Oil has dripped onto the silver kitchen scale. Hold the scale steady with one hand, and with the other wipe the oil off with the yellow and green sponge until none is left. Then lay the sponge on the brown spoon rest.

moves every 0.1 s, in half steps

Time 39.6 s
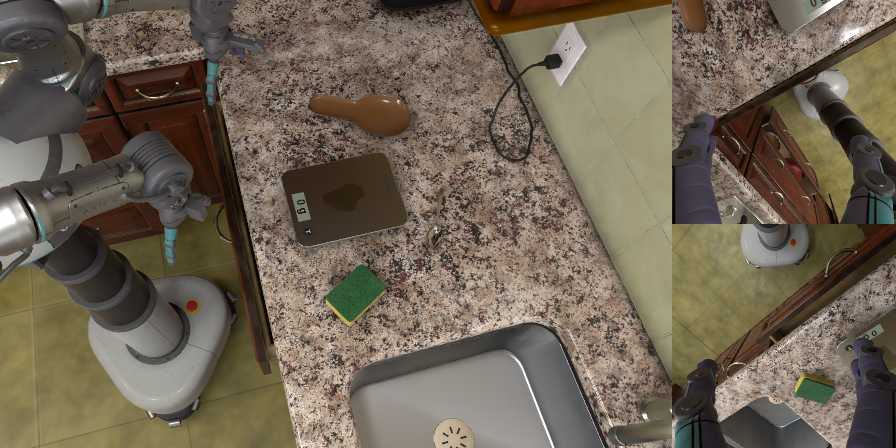C565 R454680331500600500534500594083t500450596i508549597m492549597e412620299 L464673394500600500465500406083t500550596i508451597m492451597e419612367

hold
Lt500502499i500498499m500498499
L500500500t500509496i500491496m500491496
R500500500 Lt500517489i500483489m500483489
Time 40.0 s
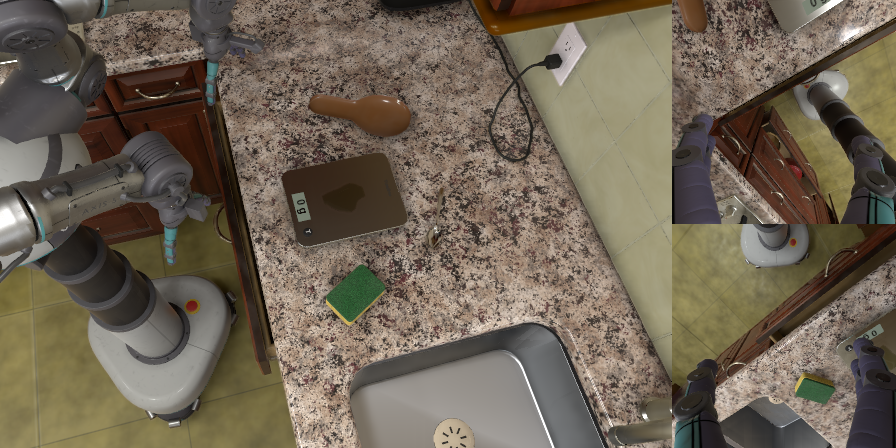C565 R454680331500600500535500594083t500450596i508549597m492549597e412620299 L464673394500600500465500406083t500552595i508449596m492449596e419612367

Lt500520485i500480485m500480485
Lt500516486i500484486m500484486
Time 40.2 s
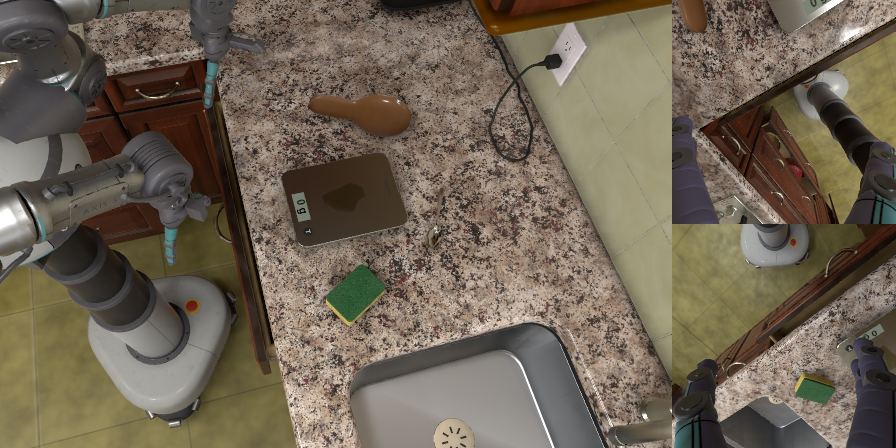C565 R454680331500600500534500594083t500450596i508549597m492549597e412620299 L464673394500600500465500406083t500564588i508437589m492437589e419612367

hold
hold
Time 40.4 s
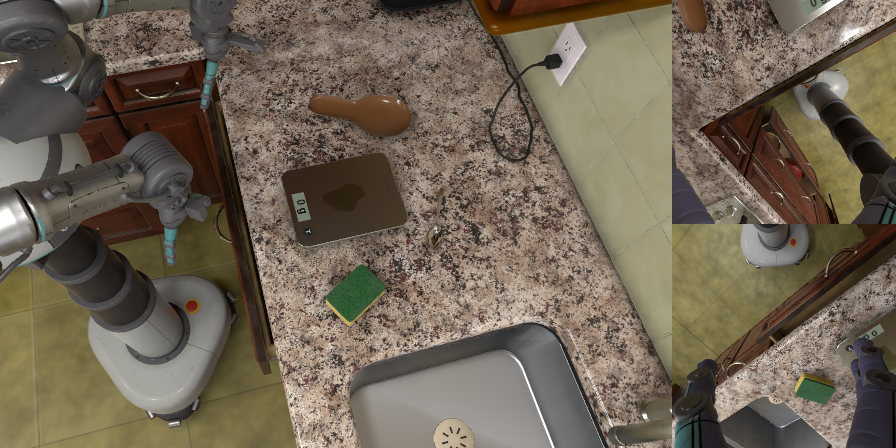C565 R454680331500600500535500594083t500450596i508549597m492549597e412620299 L464673394500600500465500406083t500572580i508432584m492432584e419612367

hold
Li500497497m500497497
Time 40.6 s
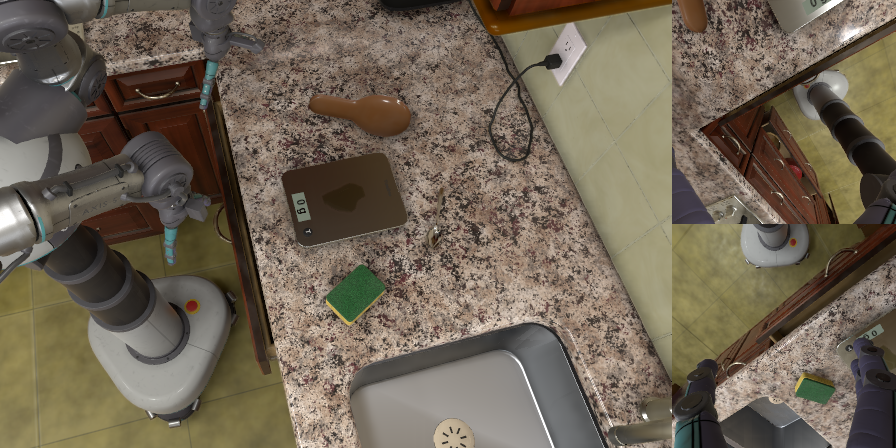C565 R454680331500600500535500594083t500450596i508549597m492549597e412620299 L464673394500600500465500406083t500573579i508431584m492431584e419612367

R503502494504506500500t500504500i500496500m500496500 L503504494498502496500t500497503i500502502m500502502
R507508487508510499500t500507500i500493500m500493500 L509510487495502494500t500496504
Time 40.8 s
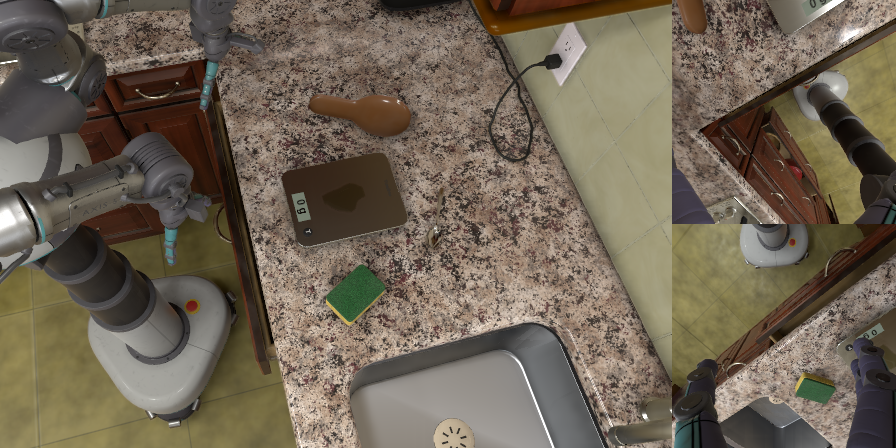C565 R454680331500600501536499593083t500451596i508548597m492548597e412620298 L464674393501600499465500406083t500573579i508431584m492431584e419612367

R510514481510516501500t500510500i500490500m500490500 L514514481495504492500t500496504
R514516475514522501500t500511500i500489500m500489500 L518520474493504489500t500496503
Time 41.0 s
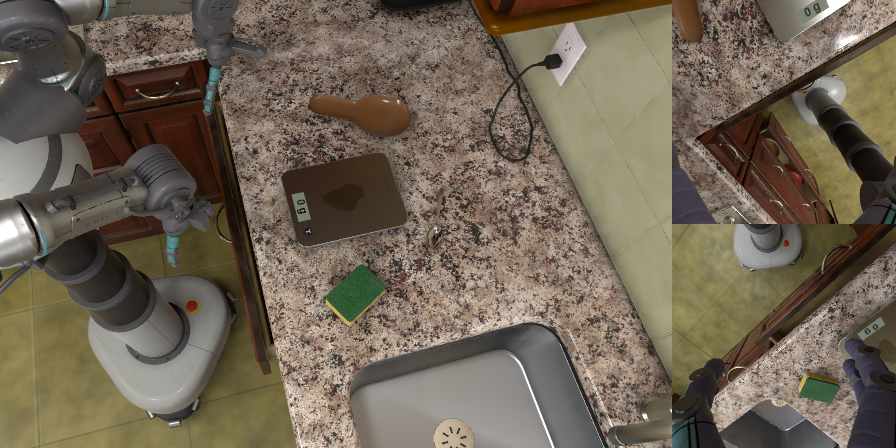C565 R455681330500600504539496592078t500455596i508544597m492544597e413620296 L465675392503600498464499407083t500570582i508432585m492432585e419612367

R517520468518526500500t500509500i500489500m500489500 L523528466491506485500t500496504i500504503m500504503
R519524466520528500500t500507500i500489500m500489500 L530534457488508483500t500501499i500499499m500499499
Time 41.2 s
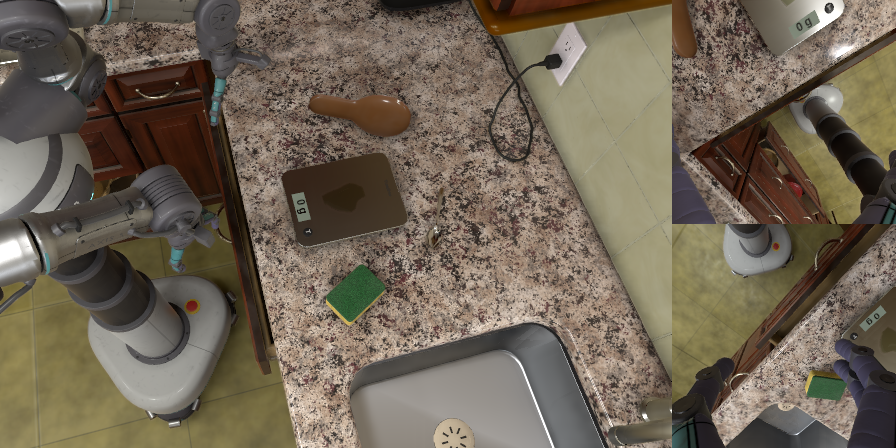C565 R457684326501599512550489586062t500463596i508536597m492536597e414622292 L468678388509599494462498408083t500567584i508434586m492434586e420612367

R521526464520530500500t500506500i500489500m500489500 L534536453486510481500t500501500i500499499m500499499
R521526464520532500500t500505500i500489500m500489500 L534538453486510479500t500490507i500505504m500505504
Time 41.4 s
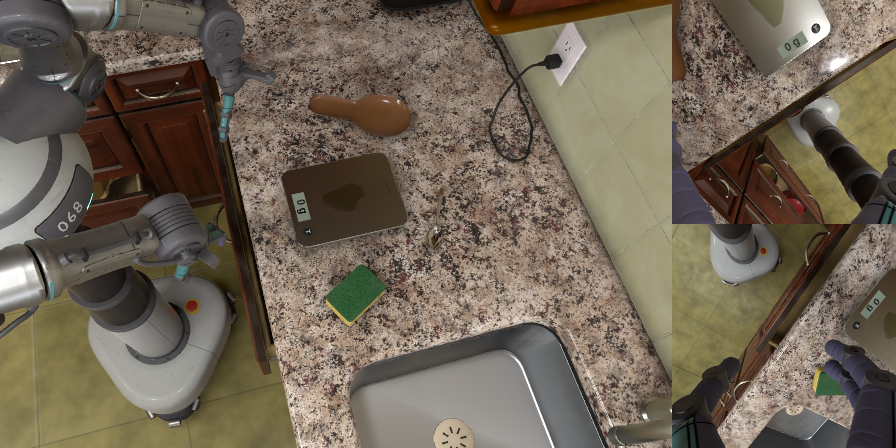C565 R460687322502598519559483579053t500466597i508530597m492530597e414624288 L472682382516598489458496409083t500568583i508434586m492434586e421612368

R521524464520532500500t500506500i500489500m500489500 L534540453486508479500t500479512i500515509m500515509
R521524464520530500500t500507500i500488500m500488500 L536540451484508479500t500469514i500523512m500523512
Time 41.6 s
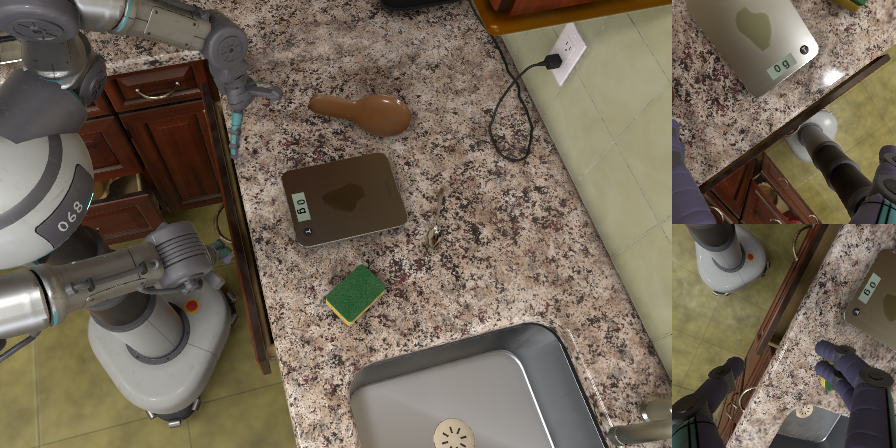C565 R462690318505596526569478569044t500469597i508524597m492524597e415626283 L476687377523596483455495411083t500560590i508438589m492438589e424612371

R521524464520530500500t500508500i500488500m500488500 L536538451484510479500t500469509i500524509m500524509
R521526464522530500500t500508499i500494499m500494499 L536538451486510477500t500508496i500497498m500497498
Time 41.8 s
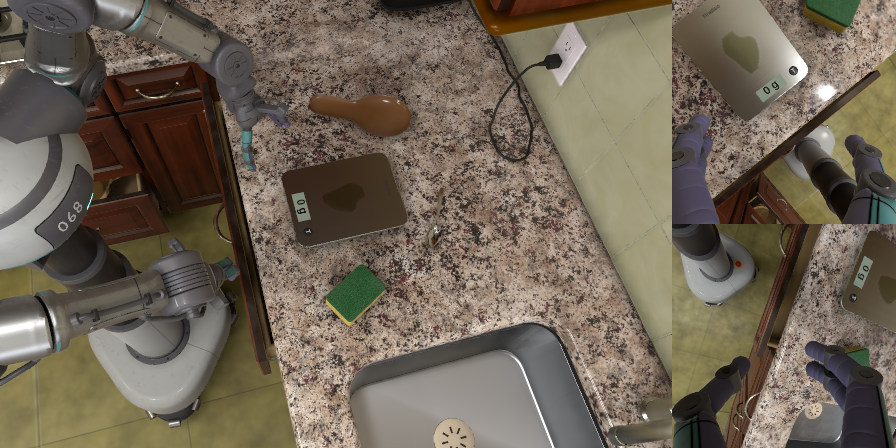C565 R464692314508594533576473559033t500473597i508517597m492517597e415629279 L481691371530593476451494413078t500541597i508452597m492452597e429612376

R519526464522530500500t500509499i500494499m500494499 L536540451486510477500t500521490i500486492m500486492
R519524464520532502500t500510500i500496500m500496500 L534542453486510479500t500528487i500479489m500479489
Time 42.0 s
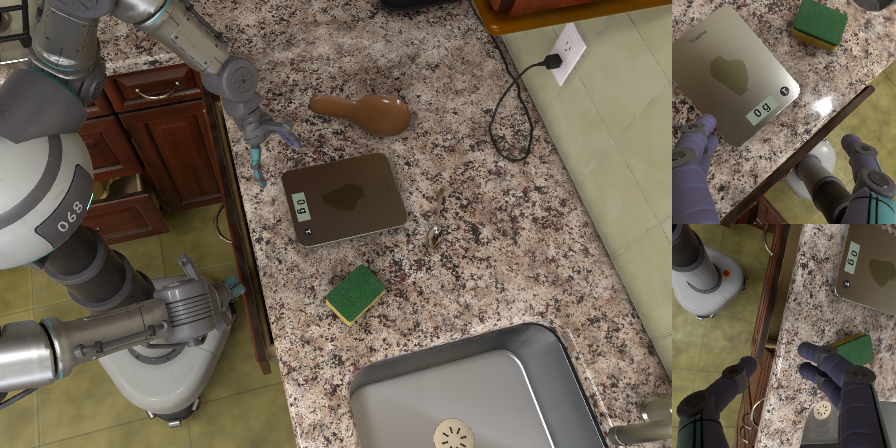C565 R467695310512591540582468547025t500478596i508514597m492514597e415632274 L485696366537588470447493415083t500550595i508448594m492448594e435614385

R521524464520530502500t500511500 L532540455486510481500t500517490i500486491m500486491
R521524466520530500500t500509498i500492498m500492498 L534536455486508481500t500508494
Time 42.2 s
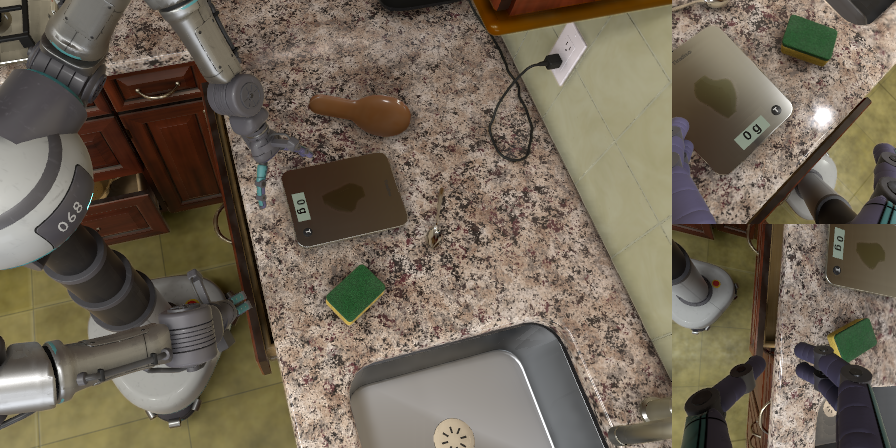C565 R469697308515589544587467537018t500482596i508512597m492512597e415635271 L487699362540585466444493417083t500561588i508439590m492439590e445621400

R519524466520530500500t500501500i500499500m500499500 L538536455486508477500i500496497m500496497
R519524464520530500500t500501500 L538536453486508477500
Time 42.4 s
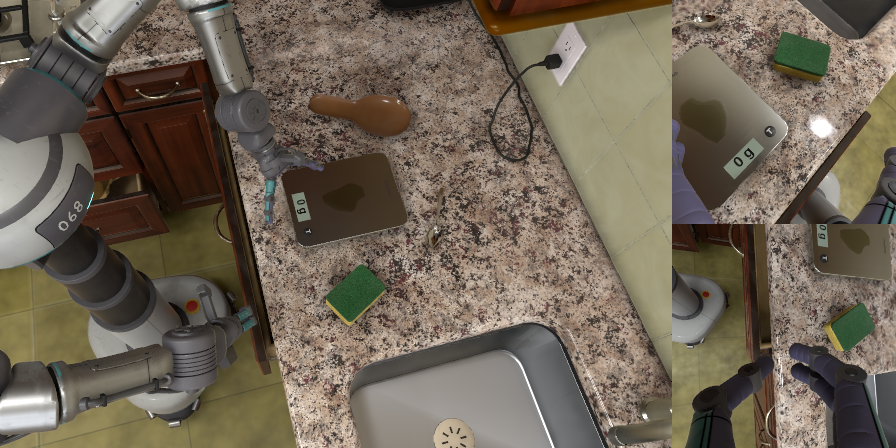C565 R471700304520585549590465525010t500488595i508509596m492509596e415639267 L491703357545580460441493420083t500566585i508436587m492436587e453633409

R519526464520530500500t500501501 L538536453486508477500
R519526464520532500500 L536538451484508479500
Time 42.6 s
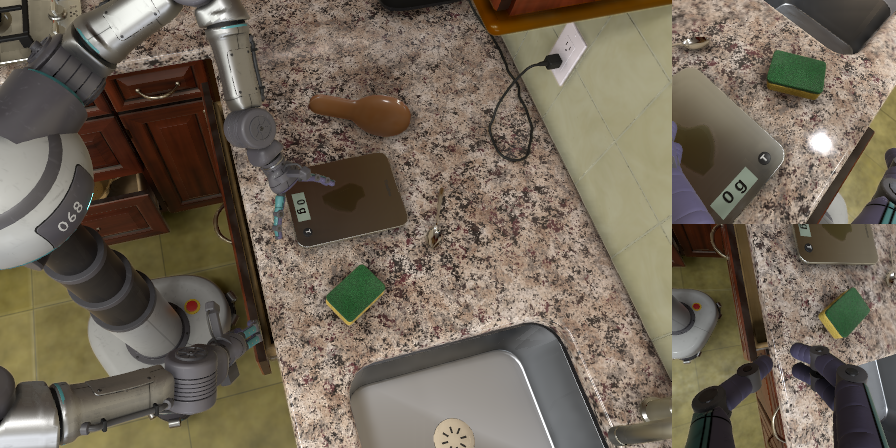C565 R474704299527580553593463508011t500487596i508510597m492510597e415643264 L497708350552572454437495422083t500566584i508435586m492435586e458643410

R519524466520532500500t500501500 L536540451484510479500
R519524466520530500500 L536540451486510479500
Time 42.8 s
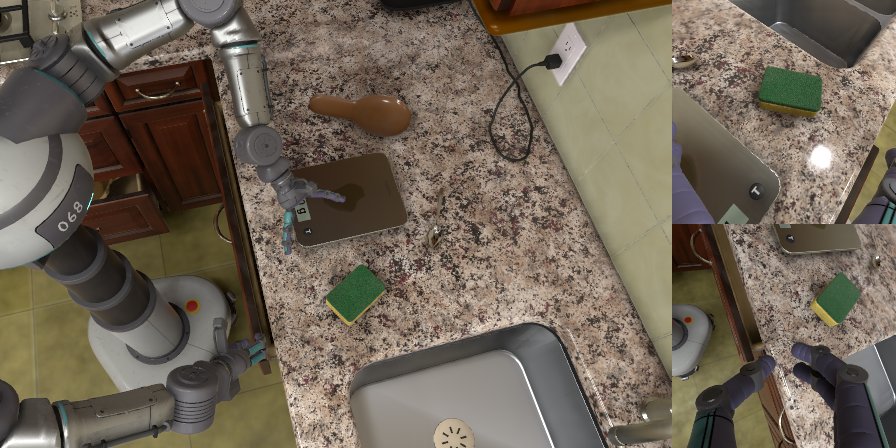C565 R476706295534576556593464493010t500489596i508510597m492510597e414647261 L501713345555565448434495425083t500567584i508434586m492434586e462652409

R521526464520530500500 L534540453486510479500
R519526464520530500500 L530538455486510479500
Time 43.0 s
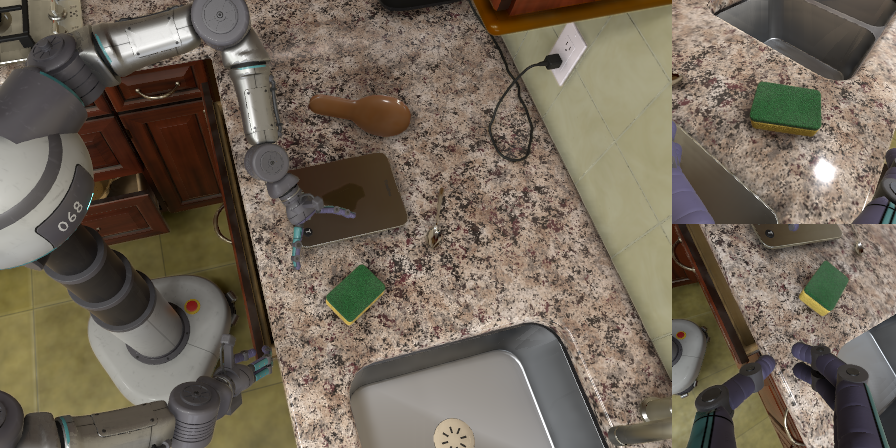C565 R479709291540572557591465480011t500489596i508510597m492510597e414651259 L505717339558558443431497427083t500567584i508434586m492434586e464661407

R517522468518528500500 L525532464488508483500
R514518475516524501500 L519526470491506487500
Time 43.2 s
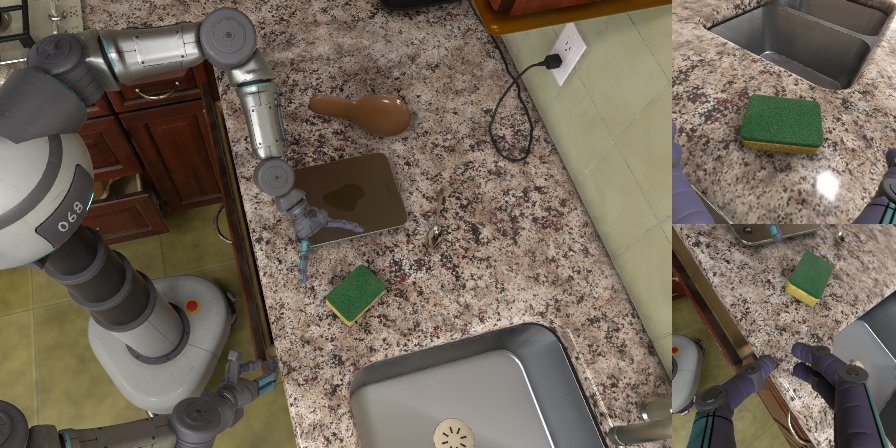C565 R480711289545569558590467471011t500488596i508510597m492510597e413655257 L508720336560552439430498429083t500567584i508434586m492434586e465668405

R510514481512518499500 L516518477493504491500
R509510485510514499500 L513514483495502494500
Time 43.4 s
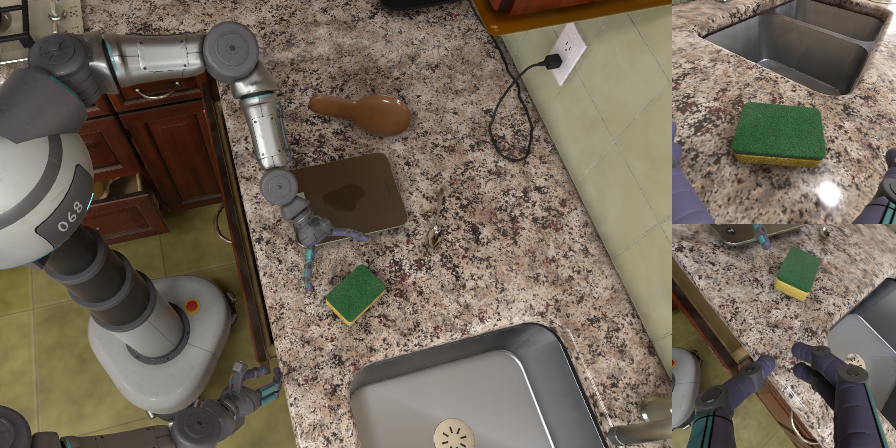C565 R482713286549565557587469461011t500488596i508510597m492510597e413658256 L510722333561548437428499430083t500567584i508434586m492434586e465673403

R505506492 L505508492498502496500
L500502498
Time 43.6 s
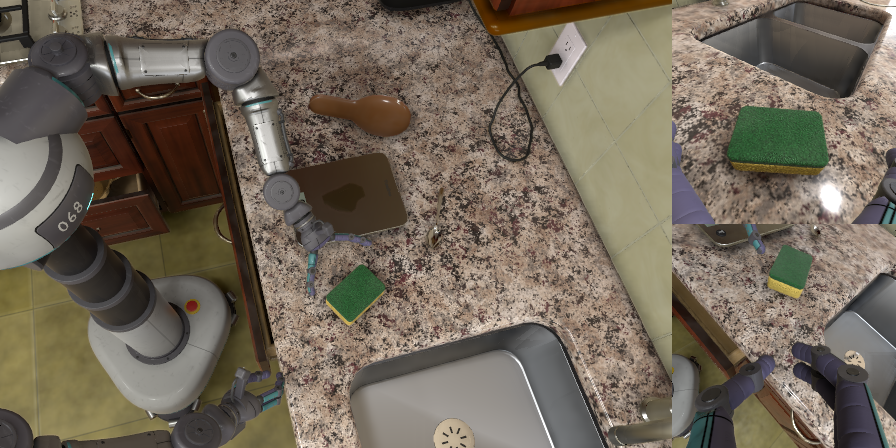C565 R483714284552563557585470456011t500488596i508510597m492510597e412659256 L511724331561546436428500431083t500567584i508434586m492434586e465675402

hold
hold
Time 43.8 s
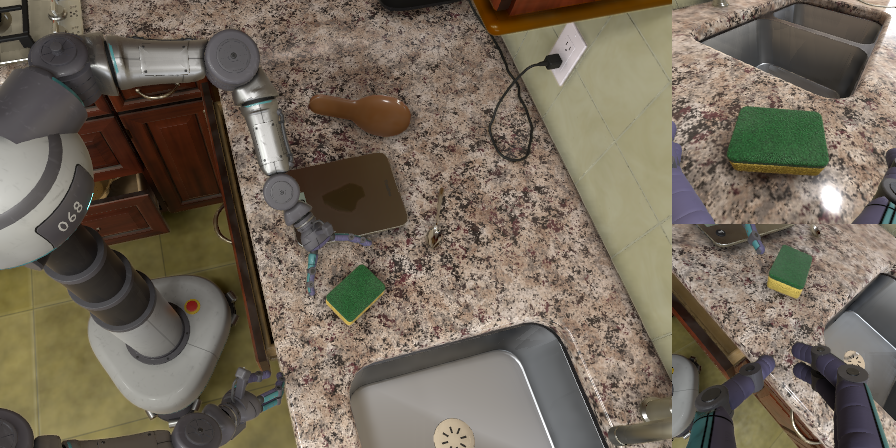C565 R483714285552563557585470456011t500488596i508510597m492510597e413659256 L511724331561545435427500431083t500567584i508434586m492434586e465675402

hold
hold
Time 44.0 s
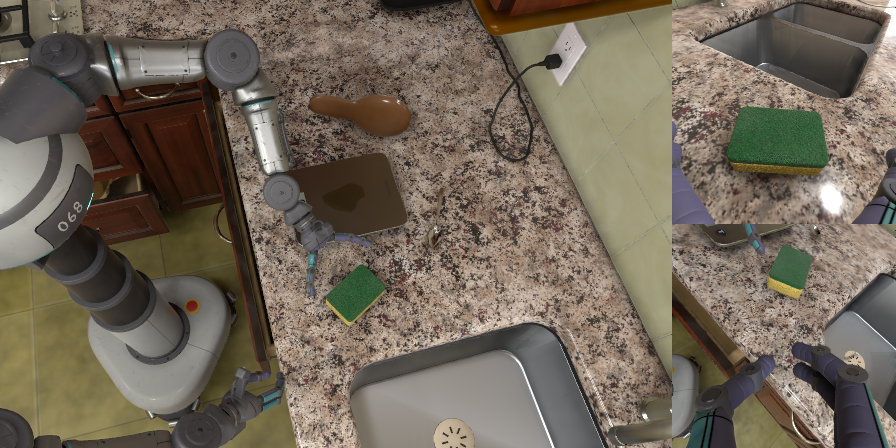C565 R483714285552563557585470456011t500488596i508510597m492510597e413659256 L511724331561545435427500431083t500567584i508434586m492434586e465675402

hold
hold
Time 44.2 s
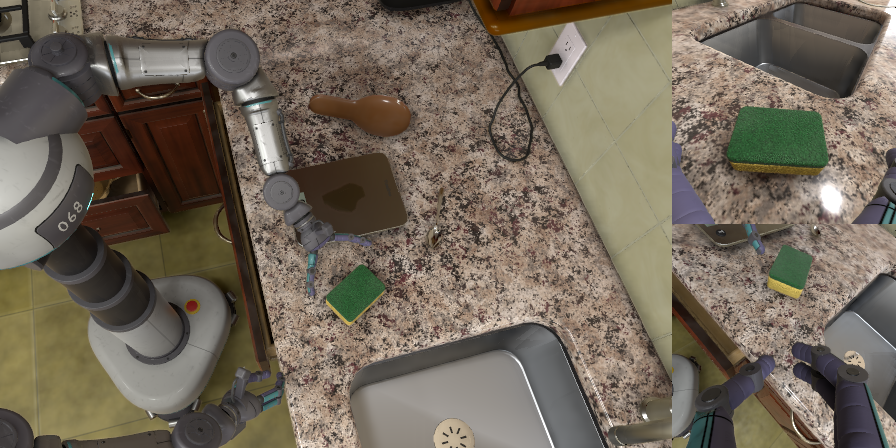C565 R483714285552563557585470456011t500488596i508510597m492510597e413659256 L511724331561545435427500431083t500567584i508434586m492434586e465675402

hold
R500498502 L506508495t500499501i500501500m500501500
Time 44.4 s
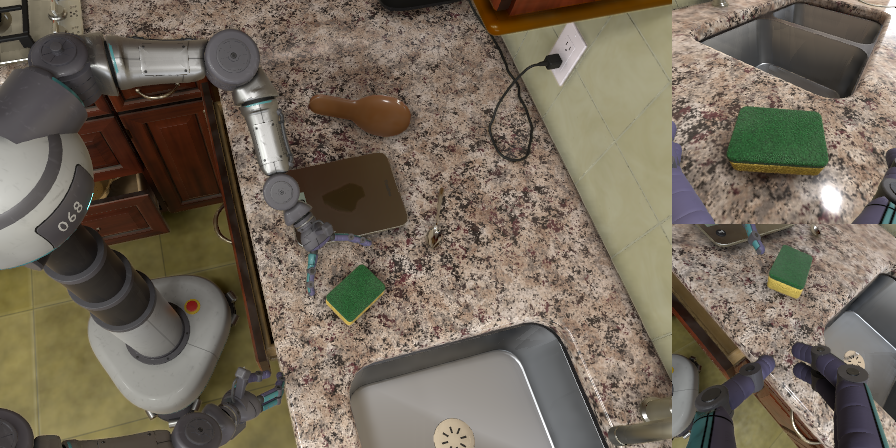C565 R483714285552563557585470456011t500488596i508510597m492510597e413659256 L511724331561545435427500431083t500567584i508434586m492434586e465675402

L511518489
L517532482
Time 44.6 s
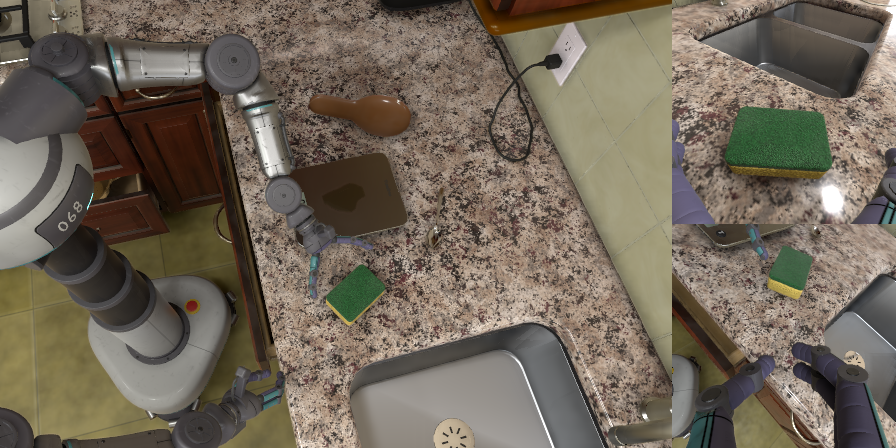C565 R483714285552563557585470456011t500488596i508510597m492510597e413659256 L512725331561545435427500431083t500566585i508436587m492436587e465677400

L522540478
L519540482i500498499m500498499
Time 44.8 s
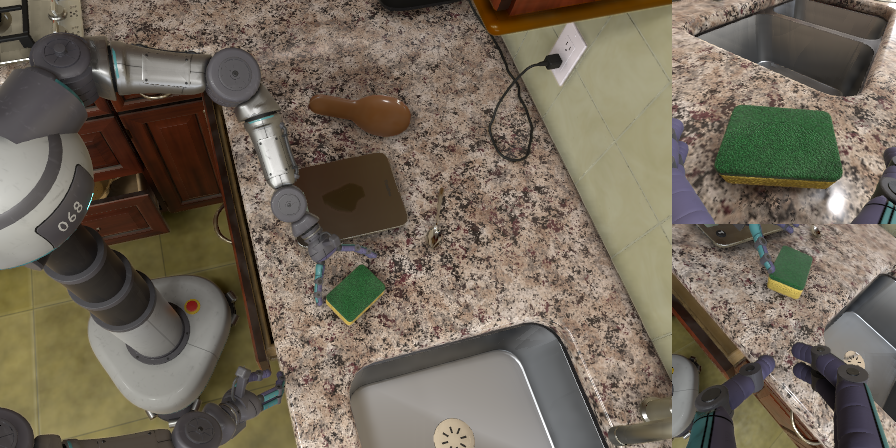C565 R483714285552563557585470456011t500488596i508510597m492510597e413659256 L514729328561545435427500431083t500566585i508437588m492437588e465681396

L513536487
L507530493
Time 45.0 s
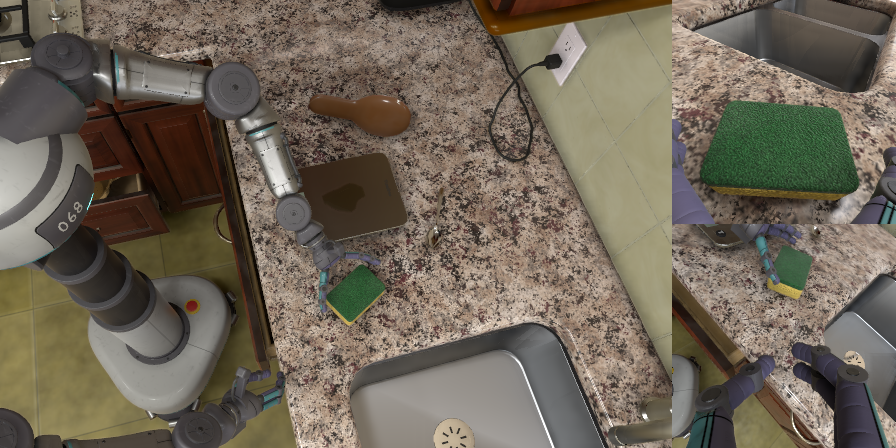C565 R483714285552563557585470456011t500488596i508510597m492510597e413659256 L517734326561545435427500431083t500566585i508436587m492436587e464685393

L504522498
L500512498
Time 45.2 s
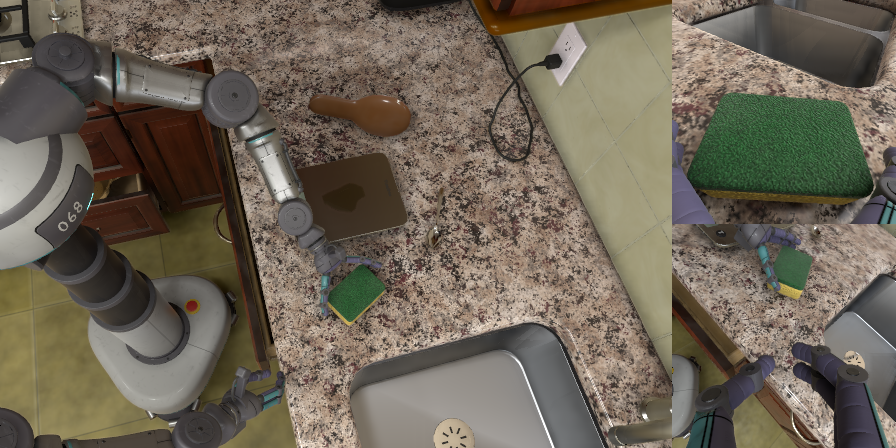C565 R483714285552563557585470456011t500488596i508510597m492510597e413659256 L517737326561546435427500431083t500566585i508435587m492435587e463688392

hold
hold
